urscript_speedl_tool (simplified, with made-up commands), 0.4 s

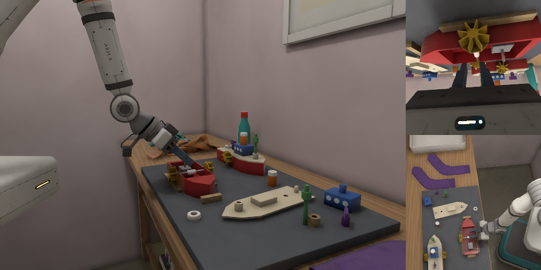R -48 195 714, 68 70 24, -33 0 94, 24. Camera 290, 0 17 99, 100 2 0

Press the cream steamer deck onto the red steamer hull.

speedl(in_tool([-0.064, -0.090, -0.012, 0.50, -0.03, 0.46]), a=5)
rq_move(126)
